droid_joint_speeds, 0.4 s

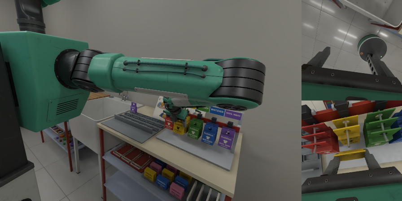R joints 61 93 -86 128 -139 52 70, 471 -484 139, 55 -14 -82, -26 -97 -1, 62. L joints 110 90 -86 117 102 -111 29, 401 501 375, 0 0 -100, 0 -100 0, 110. Torso joints 737. Base. Camera -276 -592 481, 89 35 -28, 38 -92 6

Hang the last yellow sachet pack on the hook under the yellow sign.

[0.00, -0.01, 0.00, 0.00, -0.01, 0.01, 0.01, 0.45, 0.00, 0.00, 0.00, 0.00, 0.00, 0.00, 0.00, 0.00, 0.000, 0.000, 0.000, 0.000]
